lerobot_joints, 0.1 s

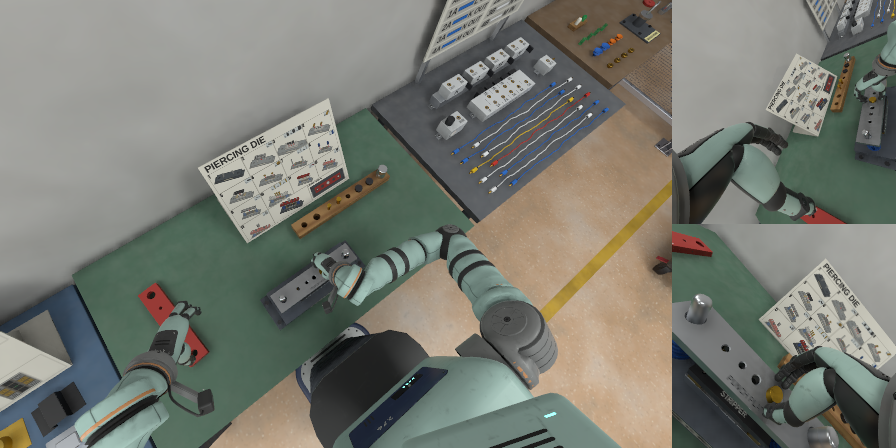R joints 40 35 -60 125 56 -120 117, 381 -78 968, 1 0 -100, 100 1 1, 29, tips 12 18 105, 20 60 106, 6 60 106. L joints 85 95 -61 133 114 -71 53, 381 223 1230, 0 0 -100, -87 50 0, 67, tips 13 0 104, 20 -79 105, 5 -79 105. Torso joints 358. Base. Camera 244 64 1844, 24 -27 -93, -60 -80 8
{"right_j1.pos": 40.2, "right_j2.pos": 35.3, "right_j3.pos": -59.6, "right_j4.pos": 125.4, "right_j5.pos": 56.2, "right_j6.pos": -120.0, "right_j7.pos": 116.7, "right_grip.pos": 36, "right_thumb_x.pos": 12.2, "right_thumb_y.pos": 18.5, "right_thumb_z.pos": 104.9, "right_index_x.pos": 20.3, "right_index_y.pos": 60.1, "right_index_z.pos": 105.8, "right_middle_x.pos": 5.5, "right_middle_y.pos": 59.7, "right_middle_z.pos": 105.6, "left_j1.pos": 84.5, "left_j2.pos": 95.3, "left_j3.pos": -61.0, "left_j4.pos": 132.7, "left_j5.pos": 113.8, "left_j6.pos": -71.3, "left_j7.pos": 53.0, "left_grip.pos": 83, "left_thumb_x.pos": 12.6, "left_thumb_y.pos": 0.4, "left_thumb_z.pos": 104.1, "left_index_x.pos": 20.2, "left_index_y.pos": -78.9, "left_index_z.pos": 105.5, "left_middle_x.pos": 4.9, "left_middle_y.pos": -78.7, "left_middle_z.pos": 105.4, "t1.pos": 358.4, "forward.pos": 0.0, "left.pos": 0.0, "turn_left.pos": 0.0}

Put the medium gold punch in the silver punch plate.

{"right_j1.pos": 40.7, "right_j2.pos": 35.5, "right_j3.pos": -58.4, "right_j4.pos": 126.3, "right_j5.pos": 58.2, "right_j6.pos": -121.7, "right_j7.pos": 117.2, "right_grip.pos": 37, "right_thumb_x.pos": 12.4, "right_thumb_y.pos": 18.0, "right_thumb_z.pos": 104.9, "right_index_x.pos": 20.3, "right_index_y.pos": 60.4, "right_index_z.pos": 105.8, "right_middle_x.pos": 5.5, "right_middle_y.pos": 59.9, "right_middle_z.pos": 105.5, "left_j1.pos": 84.5, "left_j2.pos": 95.3, "left_j3.pos": -61.0, "left_j4.pos": 132.7, "left_j5.pos": 113.8, "left_j6.pos": -71.3, "left_j7.pos": 53.0, "left_grip.pos": 83, "left_thumb_x.pos": 12.7, "left_thumb_y.pos": 1.2, "left_thumb_z.pos": 104.3, "left_index_x.pos": 19.8, "left_index_y.pos": -79.5, "left_index_z.pos": 105.5, "left_middle_x.pos": 4.9, "left_middle_y.pos": -79.2, "left_middle_z.pos": 105.4, "t1.pos": 358.4, "forward.pos": 0.0, "left.pos": -0.1, "turn_left.pos": 0.0}
